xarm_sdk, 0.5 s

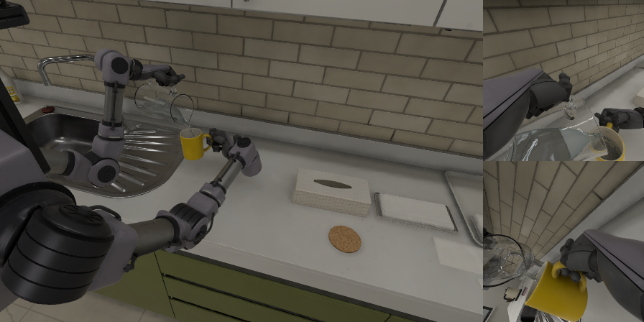R 623 52 156, -39 92 0, 91 39 -13, 0, tips 33 84 83, 20 29 90, 5 25 82, -11 37 56, -27 36 55. L 611 144 312, 27 -45 -85, -95 -1 -30, 0, tips 48 -86 84, 22 -45 71, 5 -45 61, -12 -44 56, -28 -42 56. Base. Camera -3 -522 749, 65 41 -64, 56 -83 3
right.set_servo_cartesian([623.5, 51.8, 156.2, -90.5, -82.5, 23.4])
right.set_gripper_position(0)
right.move_thumb(33.2, 83.7, 83.1)
right.move_index(19.7, 29.0, 90.1)
right.move_middle(5.0, 25.3, 81.9)
right.move_ring(-11.2, 36.6, 56.3)
right.move_little(-26.8, 35.9, 54.9)
left.set_servo_cartesian([611.3, 144.1, 311.6, -160.5, -25.6, -98.2])
left.set_gripper_position(0)
left.move_thumb(48.0, -85.7, 84.3)
left.move_index(21.7, -44.9, 71.2)
left.move_middle(5.0, -45.4, 61.3)
left.move_ring(-11.8, -43.8, 56.3)
left.move_little(-28.1, -42.4, 55.6)
base.move(0.0, 0.0, 0.0)

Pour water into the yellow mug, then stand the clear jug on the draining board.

right.set_servo_cartesian([624.9, 52.2, 157.8, -89.1, -82.4, 22.1])
right.move_thumb(29.6, 78.0, 90.1)
right.move_index(19.7, 27.4, 82.8)
right.move_middle(5.0, 26.1, 75.9)
right.move_ring(-11.3, 34.9, 60.4)
right.move_little(-27.1, 35.9, 54.8)
left.set_servo_cartesian([612.9, 154.9, 308.9, -160.3, -29.7, -98.3])
left.move_thumb(42.8, -88.3, 83.3)
left.move_index(21.7, -45.7, 66.1)
left.move_middle(5.0, -47.7, 57.6)
left.move_ring(-11.9, -44.6, 53.7)
left.move_little(-28.3, -43.2, 55.1)
base.move(0.1, -0.1, 0.0)
